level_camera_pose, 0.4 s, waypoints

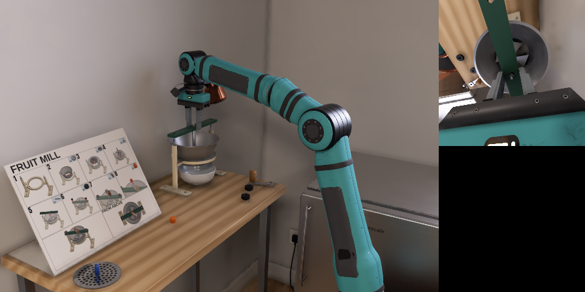R -88 469 1661, 0 100 0, -84 0 54, 32. Camera 689, 0 31 95, 100 -1 0
R478617665500600500416500554032

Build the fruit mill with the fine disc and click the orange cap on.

R478620665500600500416500554000
